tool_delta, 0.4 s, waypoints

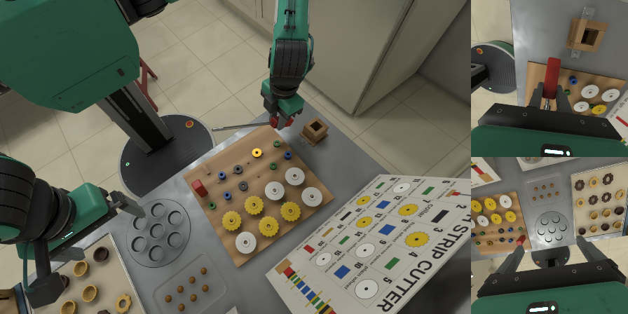R -275 410 66, 0 100 0, -82 0 -58, 110. L 42 594 390, -10 99 -8, 56 -1 -83, 26. Camera 1457, -11 90 43, 99 13 0

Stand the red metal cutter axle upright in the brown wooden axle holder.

R500500500500500500500 L559536462499444498475
